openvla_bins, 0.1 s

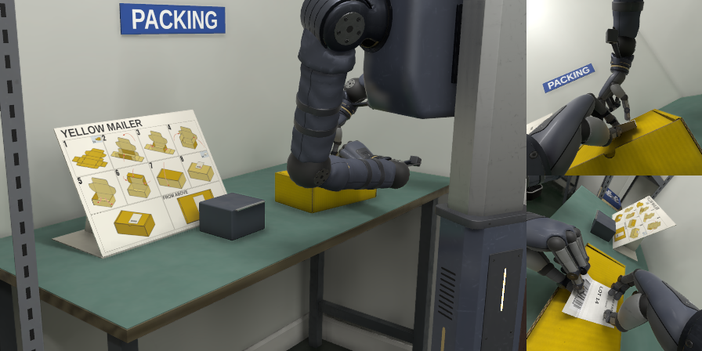R 180 -47 1809, -3 98 22, -87 8 -48, 26, tips 15 27 124, 24 67 125, 6 67 125, -10 40 66, -22 39 59. L 228 -30 1749, -35 36 86, 39 89 -22, 0, tips 15 -41 124, 16 -53 125, 6 -44 67, -10 -42 59, -21 -41 54. Base. Camera 486, 0 -97 -23

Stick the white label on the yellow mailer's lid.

128 132 129 128 128 128 67 128 128 128 128 128 128 128 128 128 128 128 128 128 128 128 128 128 128 128 128 128 1 128 128 128 128 128 128 128 128 128 128 128 128 128 128 128 128 128 128
